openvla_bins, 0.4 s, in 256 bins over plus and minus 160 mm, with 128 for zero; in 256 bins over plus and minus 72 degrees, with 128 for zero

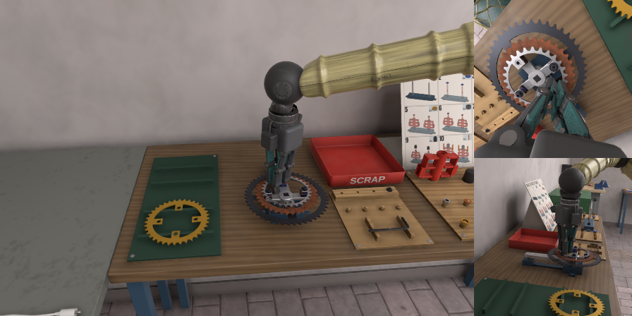R 101 42 787, 1 84 54, -62 -42 66, 8. Camera 558, -2 -84 -55

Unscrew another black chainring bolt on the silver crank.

132 129 126 128 93 105 0
